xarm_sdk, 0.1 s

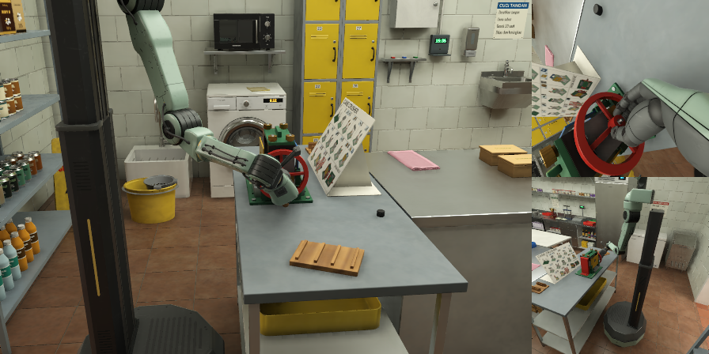R 491 -140 956, 4 100 -1, 45 -2 -90, 20, tips 18 37 149, 31 76 150, 8 76 150, -13 51 67. Base. Camera 285 -1545 1460, 10 94 -33, 99 -11 0
arm.set_servo_cartesian([491.3, -140.3, 955.9, -90.4, -26.5, -1.8])
arm.set_gripper_position(148)
arm.move_thumb(18.4, 36.5, 148.6)
arm.move_index(30.5, 75.6, 150.0)
arm.move_middle(7.9, 75.9, 149.7)
arm.move_ring(-13.5, 51.3, 67.0)
base.move(0.0, 0.0, 0.0)

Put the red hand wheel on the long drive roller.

arm.set_servo_cartesian([491.3, -140.4, 956.8, -90.4, -26.5, -1.9])
arm.set_gripper_position(157)
arm.move_thumb(19.0, 36.4, 148.5)
arm.move_index(30.2, 75.9, 150.4)
arm.move_middle(7.9, 76.6, 149.6)
arm.move_ring(-13.4, 50.9, 67.2)
